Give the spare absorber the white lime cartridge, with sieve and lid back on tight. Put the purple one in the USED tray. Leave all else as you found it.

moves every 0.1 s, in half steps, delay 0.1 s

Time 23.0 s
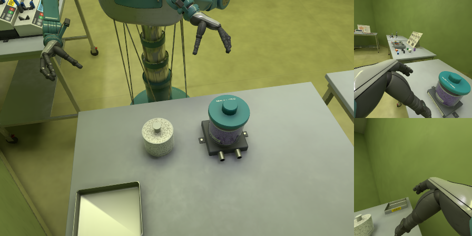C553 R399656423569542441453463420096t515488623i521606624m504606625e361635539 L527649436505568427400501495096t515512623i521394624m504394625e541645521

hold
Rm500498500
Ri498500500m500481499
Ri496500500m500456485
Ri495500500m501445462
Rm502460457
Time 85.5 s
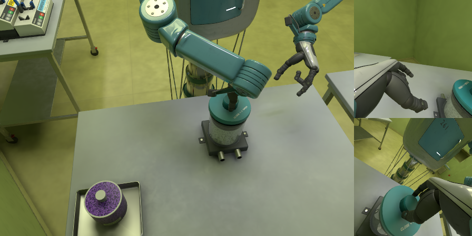C553 R537655381500600500511500599025t517519624i517573625m506545563e487596401 L585653395442571459442500582050t515498624i515409625m507456574e649608485

R500500500
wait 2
R502502498
R502506496
R502510496
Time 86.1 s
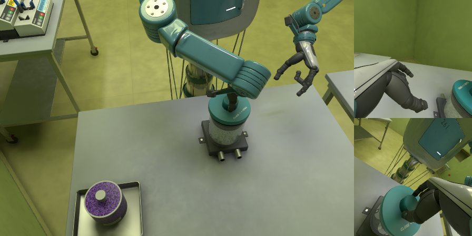C553 R537656381500600500511500599025t517519624i517573625m506545563e487596401 L585653395442571459442500582050t515498624i515409625m507456574e649608485

R502514498
R502514500
R500514500
R500508500
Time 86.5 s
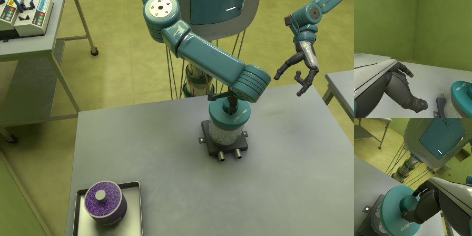C553 R538659381500600500511500599025t517519624i517573625m506545563e489597402 L585653395442571459442500582050t515498624i515409625m507456574e649608485

hold
hold
R502504500500516500500
R502504500500534500500
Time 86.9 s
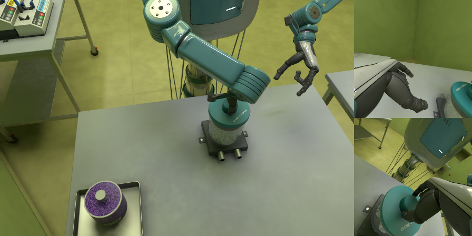C553 R538659381500600500512500599025t517519624i517573625m506545563e489597402 L585653395442571459442500582050t515498624i515409625m507456574e649608485

R500504500500556500500
R500504498500574500500
R500504498500596500500e390522501
R500504498500612500500
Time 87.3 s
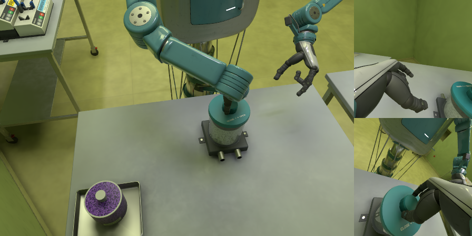C553 R538659380499600499554501584025t517519624i517573625m506545563e477601401 L585653395442571459442500582050t515498624i515409625m507456574e649608485

R500504498500616498500
R500504498500612498500
R500504498500604498500
R500504500500596498500
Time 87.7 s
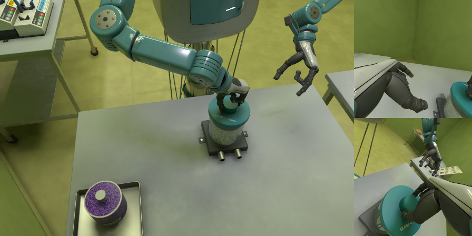C553 R538659380499600499598501519025t517519624i517573625m506545563e454604404 L585653395442571459442500582050t515498624i515409625m507456574e649608485

R498504500500592498500
R498504500500594498500e482530523
R500504500500598498500
R500502500500604500500
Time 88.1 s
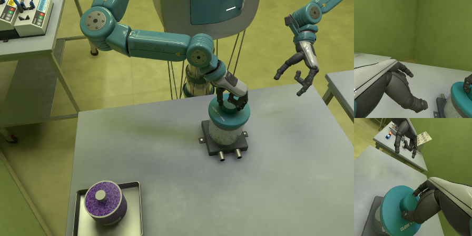C553 R537659380499600500589501454025t517519624i517573625m506545563e445607408 L585653395442571459442500582050t515498624i515409625m507456574e649608485

R500502500500614500500
R500502500498622500500
R498502500498624500500e595548514
R498502500498614500500
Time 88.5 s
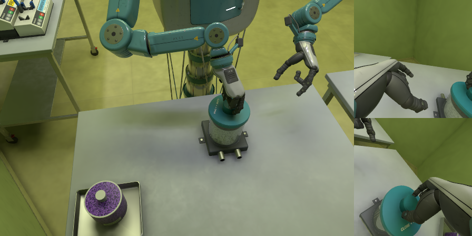C553 R537659380500600501516501401025t516519624i517573625m506545563e460620412 L585653395442571459442500582050t515498624i515409625m507456574e649608485

R500502500498594500500
R500500500498564500500
R500500500500530502500
hold
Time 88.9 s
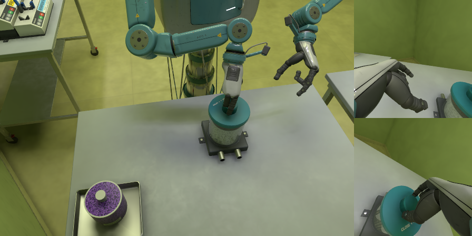C553 R537660380500600500469500405025t516519624i517573625m506545563e473624415 L585653395442571459442500582050t515498624i515409625m507456574e649608485

R500500500500502500500
hold
R500502500t503528493i502472492
R502502500500496500500t501510498i500490498
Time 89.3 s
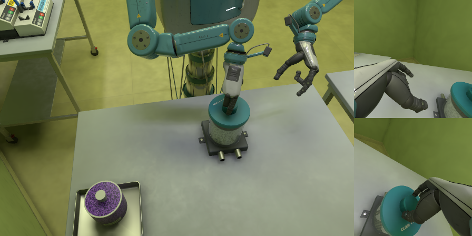C553 R537660380500600500468500405025t516519624i517573625m506545563e474624415 L585653395442571459442500582050t515498624i515409625m507456574e649608485

R502500500500492500500t500499500i501500500
R502500500500486500500t500499500i501501500
R502500500500480500500t500498500i501501500
R502500500500462500500t500498500i501501500e463488490
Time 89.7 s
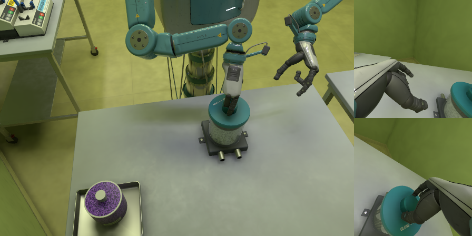C553 R537660380500600500475500403029t516516624i516576626m506545563e472624415 L585653395442571459442500582050t515498624i515409625m507456574e649608485

R500502500500442500500t499494500i500505500m500500502
R498502500500420500500i499507500m500499506
R500500500500402500500t499497500m500500506e413464486
R500498500500394500500i499501500m500500506
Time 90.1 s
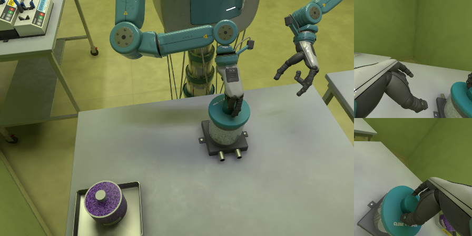C553 R537660380499600500522500403036t516511624i516582626m506544567e461621413 L585653395442571459442500582050t515498624i515409625m507456574e649608485

R500498500502392498500t499501500m500500506
R500500500502392498500t500501500
R500500500502396498500e469440476
R500500498502402498500
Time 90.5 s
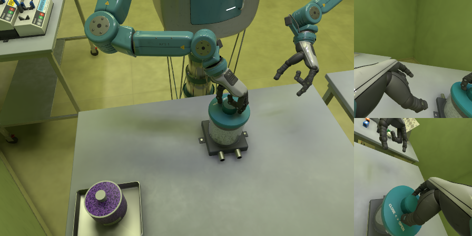C553 R537660381499600500585501447036t515512624i516582626m506544573e447611409 L585653395442571459442500582050t515498624i515409625m507456574e649608485

R498498496500406498500
R500498498500408498500
R502498500500408500500
R502498500502404500500
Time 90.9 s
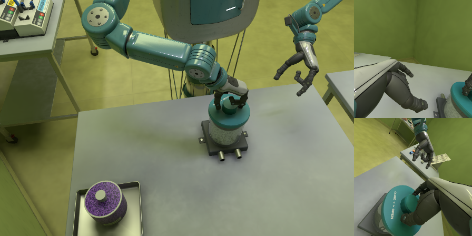C553 R537660380499600500599501512036t515512624i516582626m506544574e448603405 L585653395443571459442500582050t515498624i515409625m507456574e649608485

R502500500502396500500
R502498500500392498500
R502498502500390500500
R500500502500396500500e619468494
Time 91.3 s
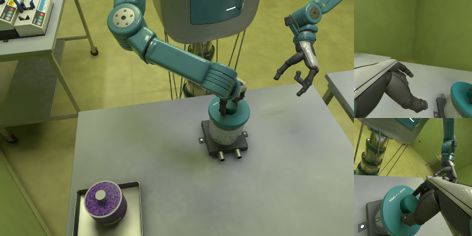C553 R537660380500600500564500576036t515512624i516582626m506544574e466602401 L585653395443571459442500582050t515498624i515409625m507456574e649608485

R500500500500412502500
R498498498498436502500
R498500500498466502500
hold
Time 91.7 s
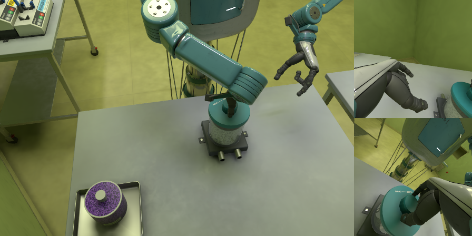C553 R537659381500600500514500599036t515512624i516582626m506544574e487597401 L585653395442571459442500582050t515498624i515409625m507456574e649608485

hold
hold
R500500500500500500500t500501500i500499500
R500500500t500505500i500495500
hold
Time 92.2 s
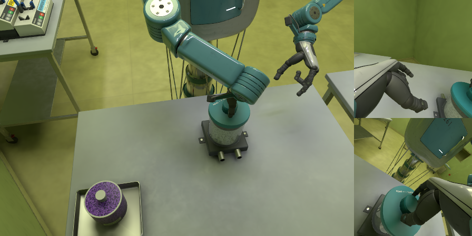C553 R537659381500600500512500599035t515512624i516581626m506544574e489596402 L585653395442571459442500582050t515498624i515409625m507456574e649608485

Rt500504500i500495500
Rt500504500i500495500
Ri500495500
Rt500507499i500491499
Rt501521496i502478495m500500497
Rt503534490i504467489
R500500500500510500500t503535489i505465487m500500497
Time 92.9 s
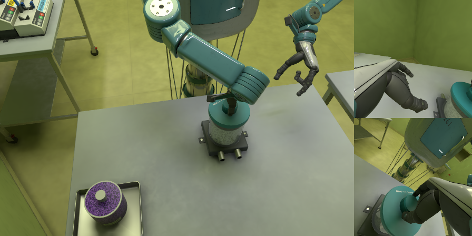C553 R537660381500600500512500599026t515518624i515574626m506544573e489597402 L585653395442571459442500582050t515498624i515409625m507456574e649608485

R500500500500526500500t503537488i505463486m500500497
R500502500500548500500m500500497
R498502500500568500500t506537488m500500497e416512493
R498502498500590500500t509537488m500500497
